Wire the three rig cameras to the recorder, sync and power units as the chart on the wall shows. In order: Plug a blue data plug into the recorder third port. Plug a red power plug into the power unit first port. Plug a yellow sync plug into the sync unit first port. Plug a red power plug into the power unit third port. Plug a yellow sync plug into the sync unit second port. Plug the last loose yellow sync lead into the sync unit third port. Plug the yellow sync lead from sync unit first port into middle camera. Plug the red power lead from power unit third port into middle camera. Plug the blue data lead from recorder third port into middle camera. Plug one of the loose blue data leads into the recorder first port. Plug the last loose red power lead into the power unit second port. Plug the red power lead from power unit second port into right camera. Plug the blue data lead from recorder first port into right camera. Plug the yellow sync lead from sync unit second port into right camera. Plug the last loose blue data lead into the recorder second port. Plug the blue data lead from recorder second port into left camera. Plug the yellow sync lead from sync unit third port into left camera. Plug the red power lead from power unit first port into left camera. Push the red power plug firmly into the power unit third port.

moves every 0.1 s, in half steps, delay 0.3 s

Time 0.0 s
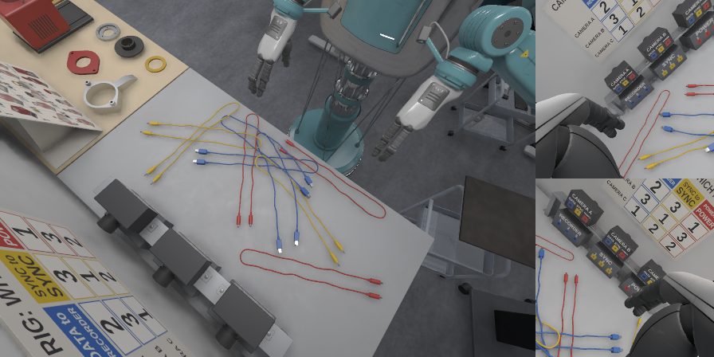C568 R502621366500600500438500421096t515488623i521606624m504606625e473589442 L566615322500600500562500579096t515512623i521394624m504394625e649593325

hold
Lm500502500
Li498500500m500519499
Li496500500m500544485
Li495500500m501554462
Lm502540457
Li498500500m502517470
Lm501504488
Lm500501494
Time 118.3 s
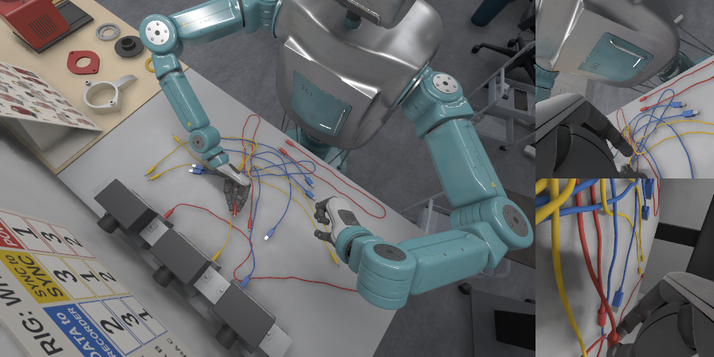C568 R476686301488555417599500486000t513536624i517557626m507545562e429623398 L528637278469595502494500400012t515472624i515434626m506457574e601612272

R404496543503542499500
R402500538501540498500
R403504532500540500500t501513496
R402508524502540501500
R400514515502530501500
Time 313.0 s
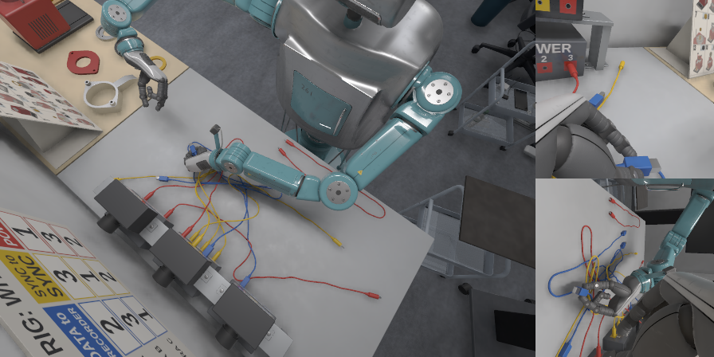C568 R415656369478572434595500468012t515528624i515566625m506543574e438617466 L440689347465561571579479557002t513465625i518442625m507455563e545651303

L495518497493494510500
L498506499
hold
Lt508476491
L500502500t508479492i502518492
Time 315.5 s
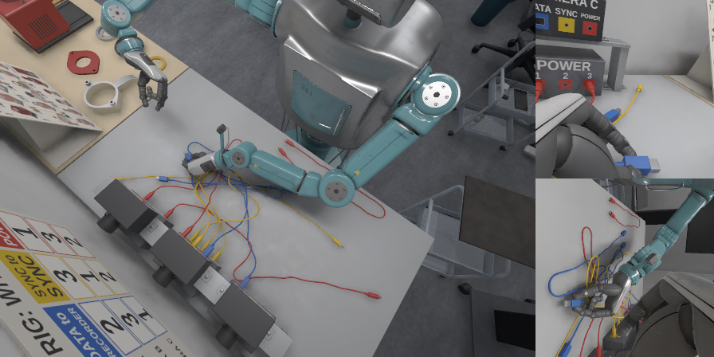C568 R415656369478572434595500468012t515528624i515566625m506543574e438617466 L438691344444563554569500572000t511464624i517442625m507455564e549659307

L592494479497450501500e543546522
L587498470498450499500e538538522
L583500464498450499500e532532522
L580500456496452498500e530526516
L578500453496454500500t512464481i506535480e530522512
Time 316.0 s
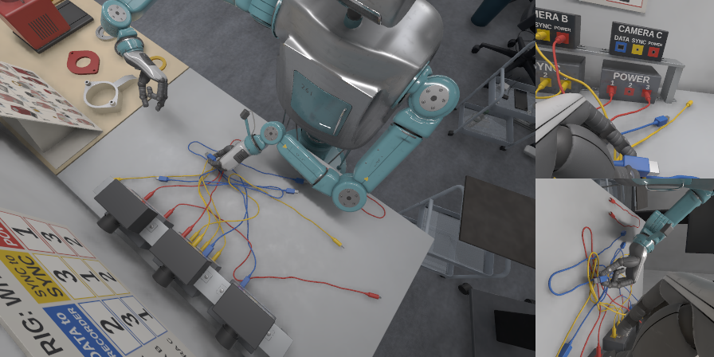C568 R415656369478572434595500468012t515528624i515566625m506543574e438617466 L460686340427563527537503593000t510464624i517442625m507455563e561671308

L575502449496458500500e531516508
L575502449498460499500e540522514
L571500448498462499500t513464481e549534532
L570502445496462498500t509463481e556540549
L569504444496462498500e558538556
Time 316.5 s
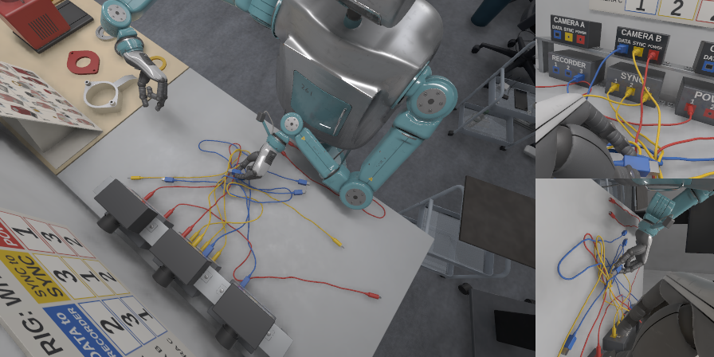C568 R415656369478572434595500468012t515528624i515566625m506543574e438617466 L481686328423563494496505600000t510464624i517442625m507455563e570677312

L569502442497462501500e554532559
L568502441497464501500e549528561
L566502440496464500500e541520557
L563502437496466498500e532510531
L559500433498470499500e529502505
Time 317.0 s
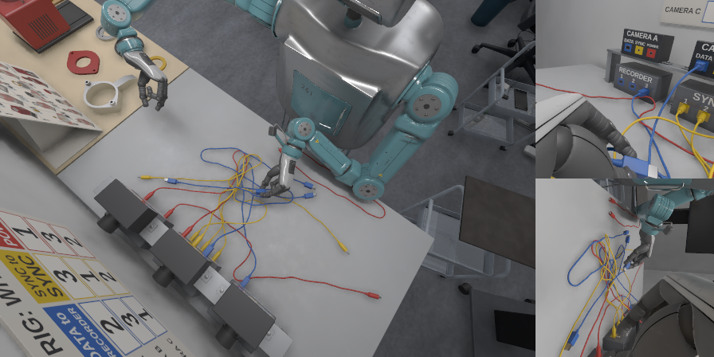C568 R415656369478572434595500468012t515528624i515566625m506543574e438617466 L500686312430563467462506592000t505463623i517443625m507455563e584686324

L552502427497476501500t523479491i503513492e529502505
L547504425497480501500t510488494i499498503e527504517
L538504420498482499500i499498503e516502512
L525502432498486499500t506517510i495476514m499503512
L510502465i496478514
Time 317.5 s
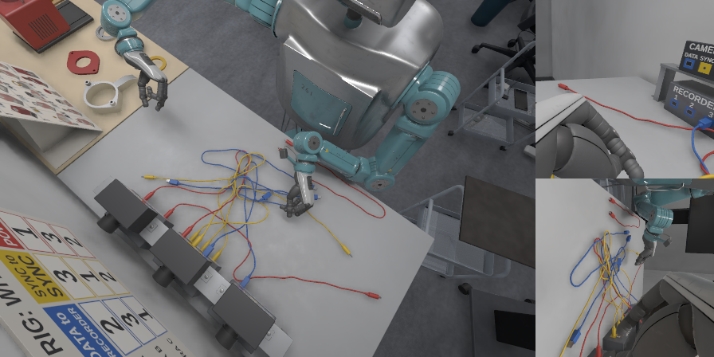C568 R415656369478572434595500468012t515528624i515566625m506543574e438617466 L517686293442562448438508578000t509441614i522473609m507453562e594689331

Li496482511m500502510
hold
L500500500t505516504i497482504
Lt506521504i497476504
Lt505523504i497474505
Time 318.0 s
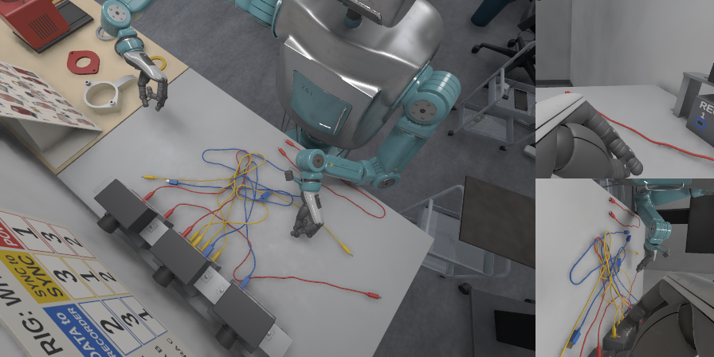C568 R415656369478572434595500468012t515528624i515566625m506543574e438616466 L523687280447562442431509572000t509448620i519461621m506456573e597689331

Lt506518503
Li500492501
Lt501503500
Li500499500
hold
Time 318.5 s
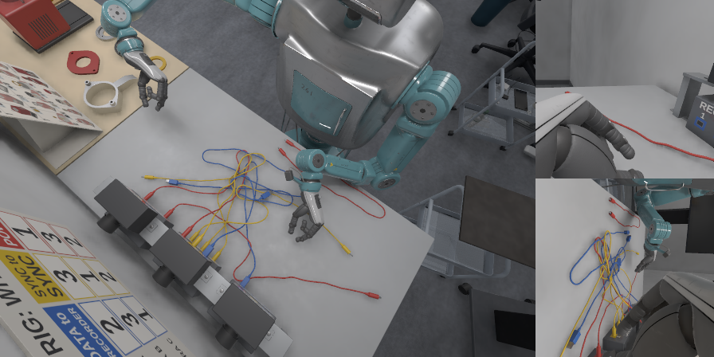C568 R415656369478572434595500468012t515528624i515566625m506543574e438616466 L523687280447562442431509572009t513470624i516436625m506456574e597689331

Lt501500501i499500500
hold
Lt501500500
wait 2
R522502486t500499500 L501492498503512499500
R545506470502502501500 L503484495504524497500
R568508455509510500500 L506478492504536497500
R585512443517518497500 L505476489504546495500
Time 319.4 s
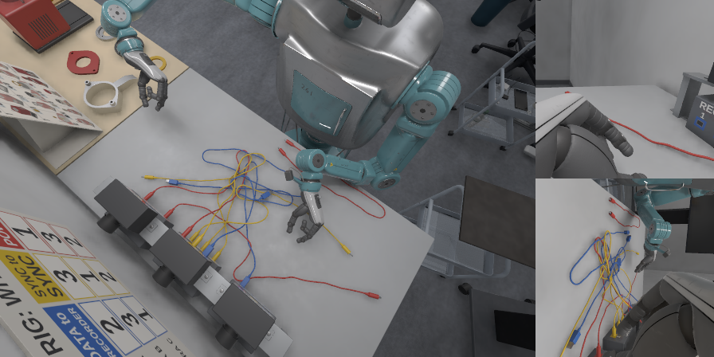C568 R415656369478572434595500468012t515528624i515566625m506543574e438616466 L523687280447562442431509572013t515473624i515434625m506456574e597689331

R593512435520522496500 L507474486504552495500e578464438
R594514436521522497500e469466443 L506472483507556494500
R594516436521522497500e465464424 L505470480507560494500e588434422
R593516435520524496500 L504472482507560494500e588416427
R595518434520524494500 L506472483506558496500e582406430
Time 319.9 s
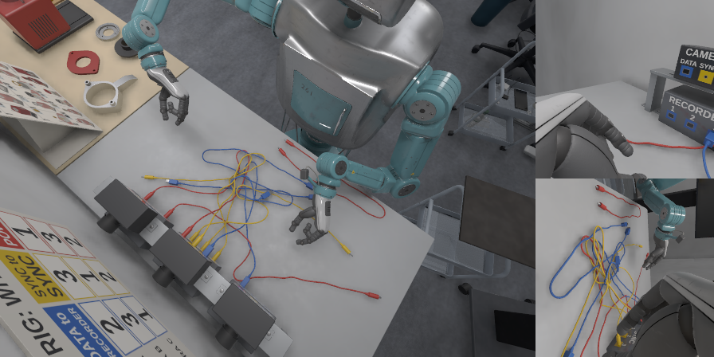C568 R433659357472579445591503458012t515527624i515566625m506543574e435613461 L523682279433566465460508591013t515473624i515434625m506456574e611684322

R593522435520524494500 L504478482507556494500e568406435
R591524435521524497500 L503480479506548496500
R590524436521524497500 L505476480505538498500
R590526436520524494500 L509458471504524500500
R589530434520524494500 L511440459503512499500
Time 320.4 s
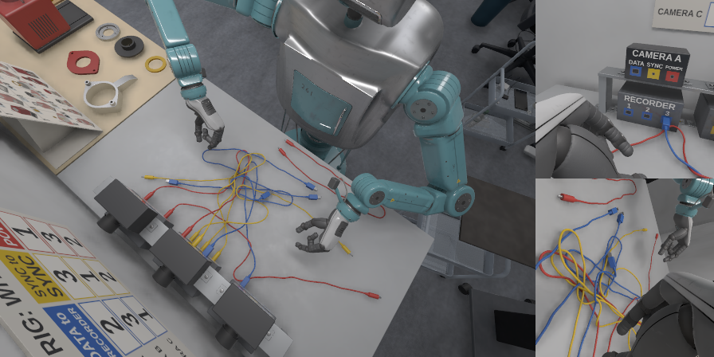C568 R457664341466588468580510441012t515527624i515566625m506543574e427599432 L524675276429570507513503599013t515473624i515434625m506456574e631663302

R588534436520524496500 L512436455
R586540439520524496500 L514446462
R580548443520522496500e567522381 L508468477
R568554450517520497500e563528404 L502488490
R547554467510512498500e546534436
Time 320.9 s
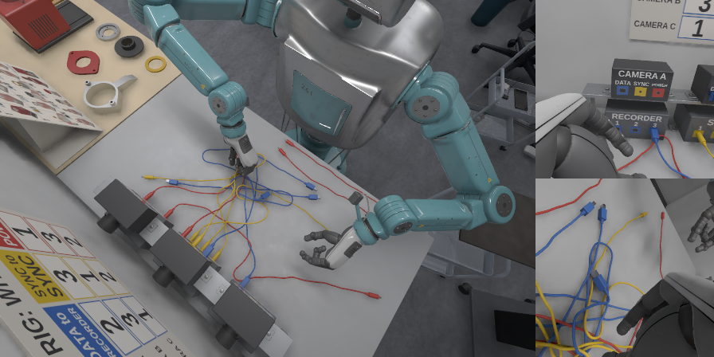C568 R481672325464593494567521428012t515527624i515566625m506543574e434595392 L526662268433571522532500595013t515473624i515434625m506456574e637646293

R526548482e523534466
R510530494e509520486
R501510498
hold
hold
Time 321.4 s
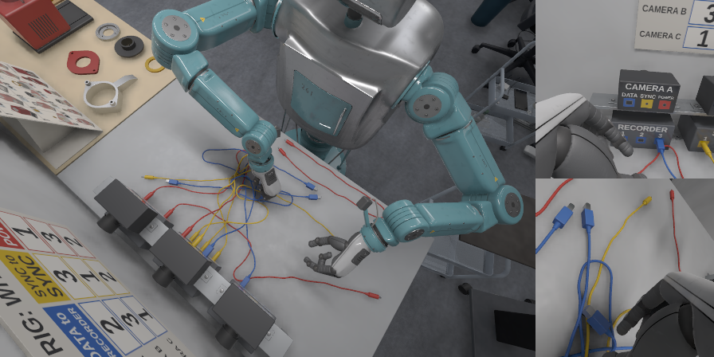C568 R497685314467594511557529423012t515527624i515566625m506543574e448603370 L527658265433571523532500595013t515473624i515434625m506456574e637643292

hold
R500500500
R510510498
R527528495501502498500
R529538494499502497500
R516538499499502497500
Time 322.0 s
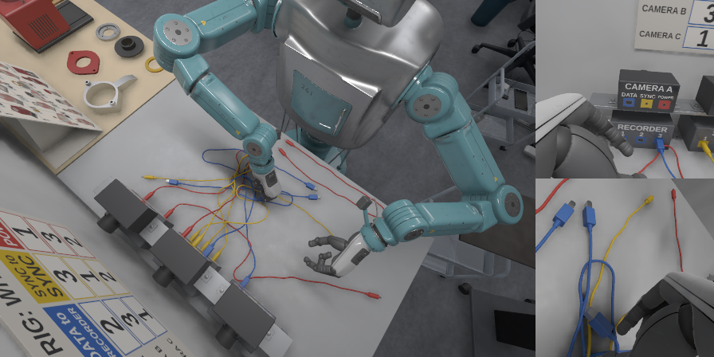C568 R497687314467594510557528423012t515527624i515566625m506543574e448604369 L527658265433571522532500595013t515473624i515434625m506456574e637643292

R504530502
R500520500
hold
R499506502i500502501
hold
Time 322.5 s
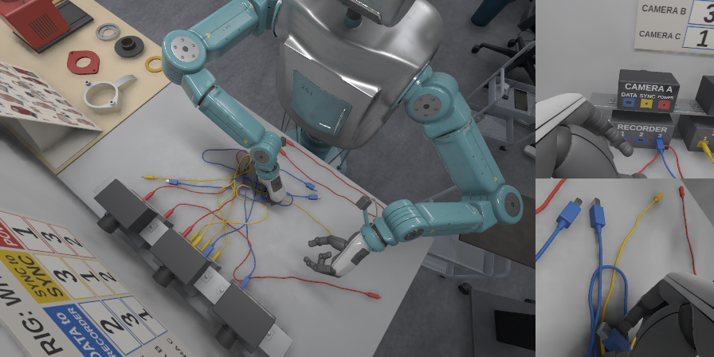C568 R502695313469594510556527422012t515527624i515566625m506543574e451610366 L527658265433571522532500595013t515473624i515434625m506456574e637643292

Ri500503501
Ri500504501
Rt500505500i500496500 L500500500
hold
Rt500505500i500496500
Rt500505500i501496500
Rt500501500i500501500
Rt501509497i501492497m500500499
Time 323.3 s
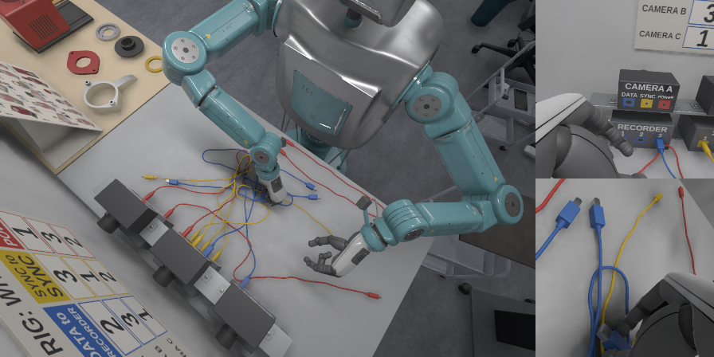C568 R502695313469595510556527422006t515531625i515561625m506543574e451611366 L527658265433571522532500595013t515473624i515434625m506456574e637643292

Rt502518493i503484493m500500497
Rt502524490i504478491
Rt502523491i504479491m500500497
R500502500m500500497
Rm500500497
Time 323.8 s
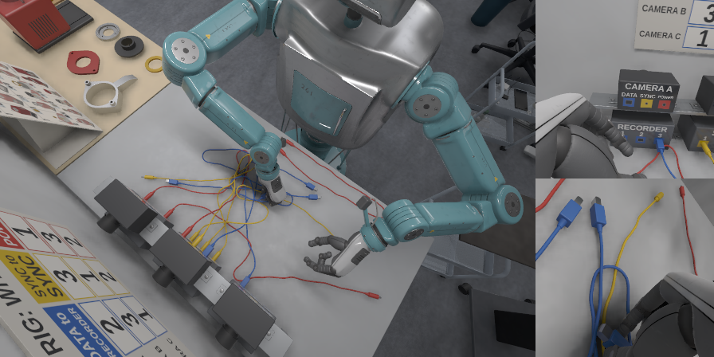C568 R502696313469594510556527422002t515534624i516558624m506543573e451611366 L527658265433571522532500595013t515473624i515434625m506456574e637643292

Rt503520493i503482493m500500497
Rt503523491i503480491m500500497
Rm500500497
Rm500500497
Rm500500497
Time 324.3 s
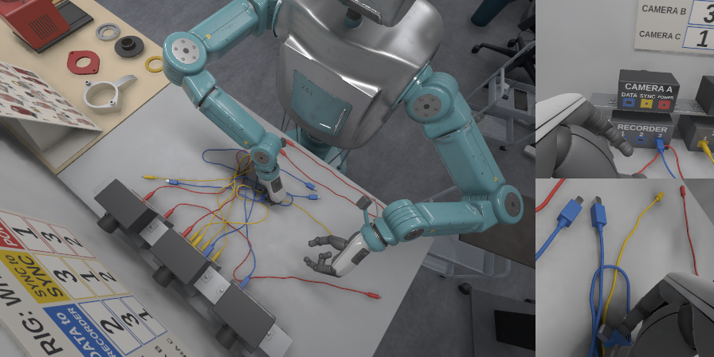C568 R502696313469594510556527422002t515534624i516558624m506544568e451611366 L527658265433571522532500595013t515473624i515434625m506456574e637643292

R500500500
R500496500
R500488500m500501499
R500478500t503516494i502486495
R500470500t502509497i501493498m500501499
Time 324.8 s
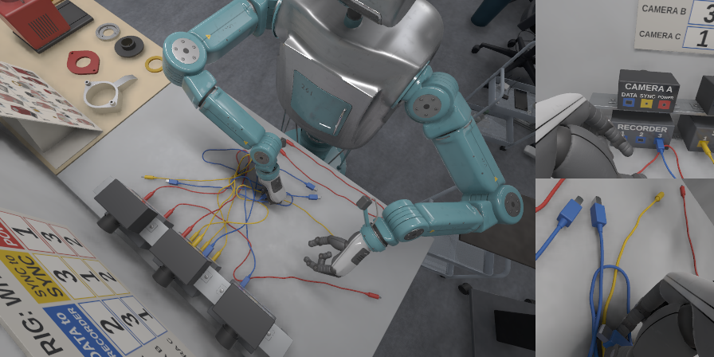C568 R502696313469594510556527422002t515534624i516558624m506544564e451611366 L527658265433571522532500595013t515473624i515434625m506456574e637643292

R500462500500502500500e500470504
R498468499i501492497
R500484500
hold
hold
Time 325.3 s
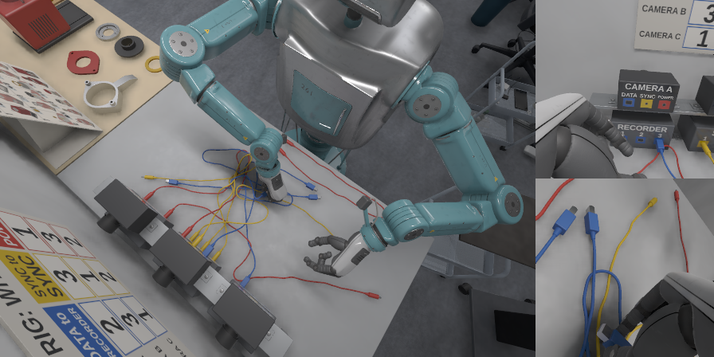C568 R502690313469594510556527422003t515534624i516559625m506545563e450607367 L527658265433571522532500595013t515473624i515434625m506456574e637643292

hold
R500492520501492498500t501512496i502488496
R499486539500482496500t501513496i502487496
R496482560502468492500
R490482573502456490500
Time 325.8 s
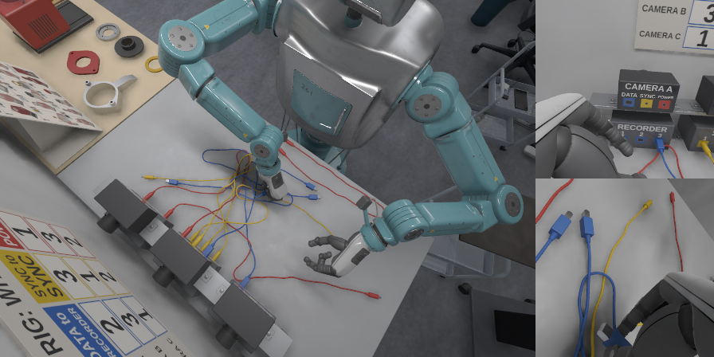C568 R502687314469594510556527422003t516534624i516559625m506545563e450605367 L527658265433571522532500595013t515473624i515434625m506456574e637643292

R473486576503448488500t502515495i503486494
R459492573504444486500t502519494i503483493
R448498568505444485500t503522492i504480491
R441504563504444486500t503525490i504477490
R437506559504446486500t504527488i502474487
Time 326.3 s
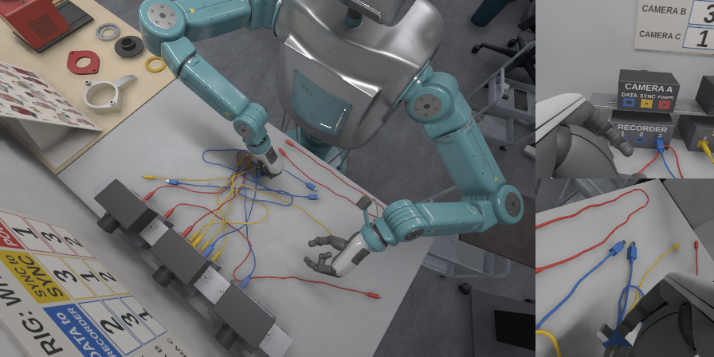C568 R499683329473596502579523443003t515534624i516558625m506545562e440602380 L527658265433571523532500595013t515473624i515434625m506456574e637643292

R432506554505450489500t507529486i499472484e471532570
R429506551505454489500t509530486i505471485e480526561
R429506548505456489500i506472486e486522553
R429504548503456488500e490518544
R428506545502458490500e493514539
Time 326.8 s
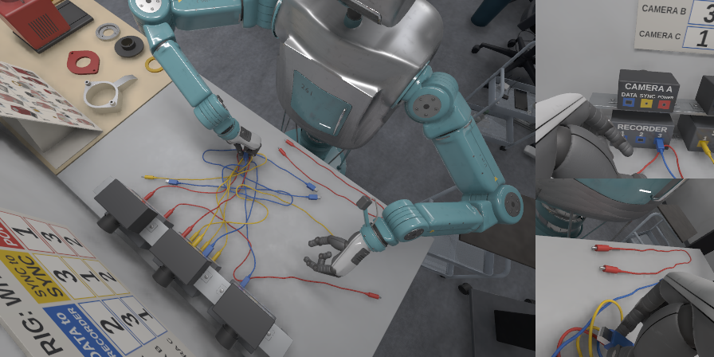C568 R482684346487599495599513493001t513535624i516558624m506545562e428610402 L527658265433571523532500595013t515473624i515434625m506456574e637643292

R427506543503466493500e494510535
R428506545503474495500e496506536
R429506546502482496500
R429506546503486499500
R429506546503488499500t504524490i504478490
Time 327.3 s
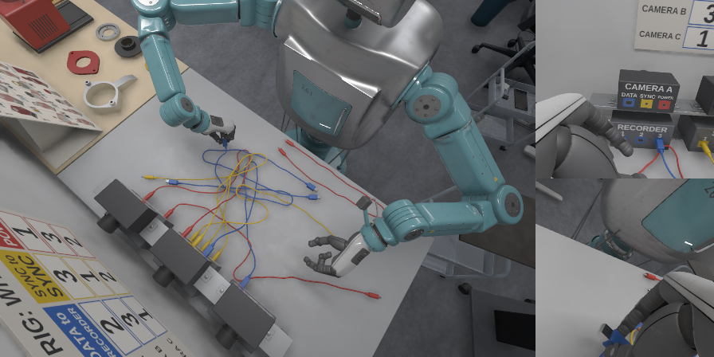C568 R464685358499600494596503528002t516535624i516558624m506545562e425614414 L527658265433571522532500595013t515473624i515434625m506456574e637643292

R429506546501488498500t504518493i503484493
R431506547t503513496i502488496e501498531
R431506547502494501500
R431506547
R433506548
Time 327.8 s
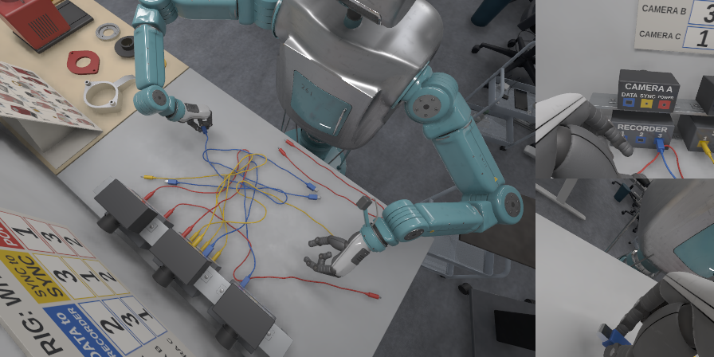C568 R445687371502600495592500540002t516534624i517558625m506545562e425616425 L527658265433571522532500595013t515473624i515434625m506456574e637643292

R433506548
R433506548
R433504548e504496520
R435504549e502496514
R435504549e502500510
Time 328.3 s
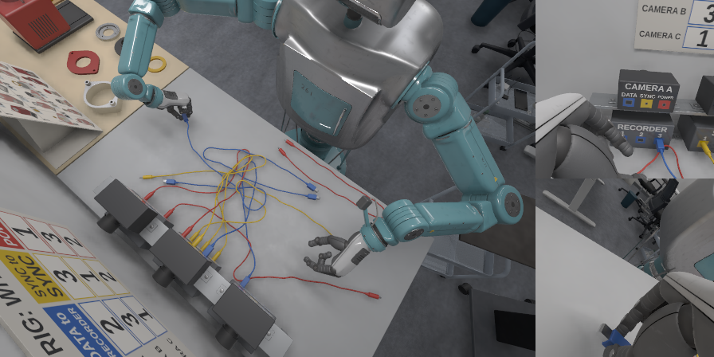C568 R429688383502600495591500542003t516534624i517558625m506545562e426616433 L527658265433571522532500595013t515473624i515434625m506456574e637643292

R437504545e503502508
R446504539
R460504532500500500500
R477502516
R493500506
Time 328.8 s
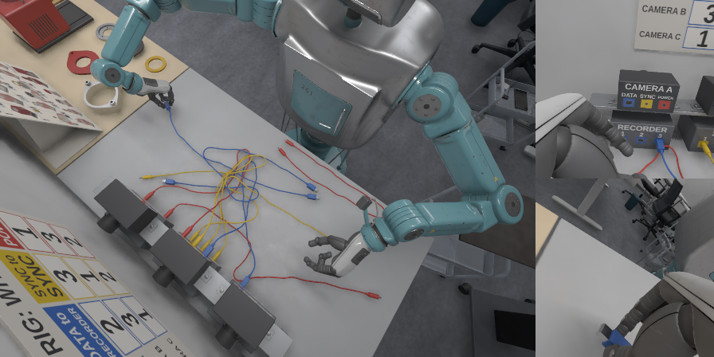C568 R410689397502600495591500542003t516534624i517558625m506545562e426616437 L527658265433571522532500595013t515473624i515434625m506456574e637643292

hold
R500500500
R501500503
R508498520500502500500
R518494537500506500500
R527492550500508500500
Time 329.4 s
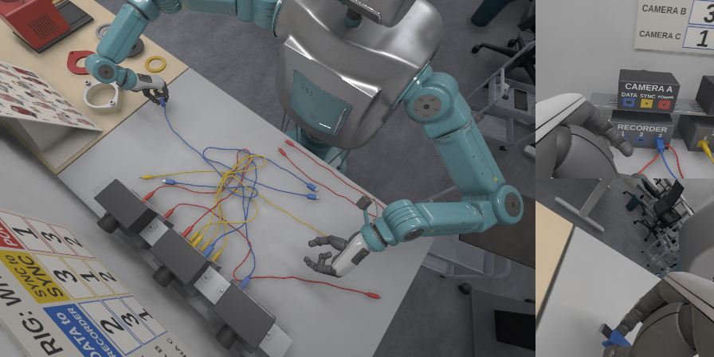C568 R406690400502600495591500542003t516534624i517558625m506545562e426617437 L527658265433571522532500595013t515473624i515434625m506456574e637643292

R535492557500510500500
R539490558500510500500
R540490556500510500500
R537494553500510500500
R534496545
